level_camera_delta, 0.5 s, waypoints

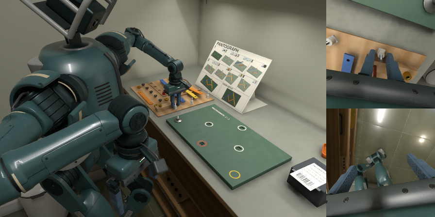R -73 445 376, -1 100 0, -58 0 -82, 110. L 47 637 1098, 0 100 0, -85 0 -52, 25. Base. Camera 676, -2 52 86, 100 3 0

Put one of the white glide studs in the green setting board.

R500500500 L500511500500500500500 B500500500
